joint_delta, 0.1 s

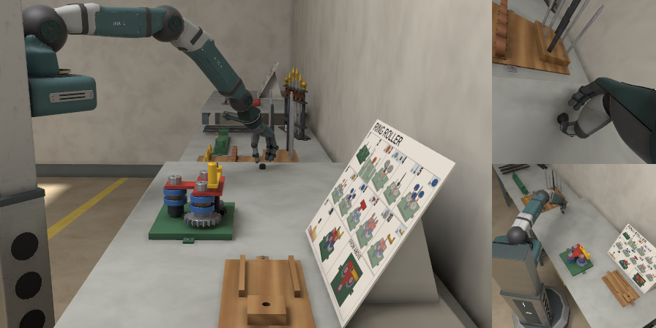R joints 10 80 56 8 0, 779 -112 38, 0 0 -100, 99 -17 0, 36, tips 15 22 124, 24 72 125, 6 73 125. Torso joints 769. Base. Camera -636 -1165 437, 76 61 -23, 62 -78 1

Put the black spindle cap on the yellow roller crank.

R502529472497499499t500500500i500499500m500500500 B500500500
